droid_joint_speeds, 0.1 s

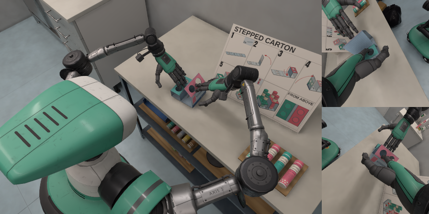R joints 108 39 -85 79 -67 78 131, 582 -117 83, 0 -14 -99, 3 99 -14, 65, tips 90 72 72, 27 143 96, 3 161 92, -18 145 98, -38 123 85. L joints 100 45 -76 86 99 -84 -43, 570 171 58, -1 27 -96, -12 95 27, 62, tips 90 -72 73, 26 -143 96, 4 -155 101, -17 -145 98, -39 -125 83. Torso joints 147. Base. Camera 59 -368 878, 37 44 -82, 65 -75 -10

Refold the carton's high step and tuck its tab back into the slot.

[0.00, 0.01, 0.01, -0.01, 0.00, 0.01, -0.01, 0.35, 0.000, 0.000, 0.000, 0.000, 0.000, 0.000, 0.017, -0.017, 0.021, 0.000, 0.000, 0.000, 0.000, 0.000, 0.000, 0.00, -0.04, 0.00, -0.02, -0.01, 0.00, 0.03, 0.51, 0.000, 0.000, 0.000, 0.000, 0.000, 0.000, 0.000, 0.000, 0.000, 0.000, 0.000, 0.000, 0.000, 0.000, 0.000, 0.000, 0.000, 0.000, 0.00]
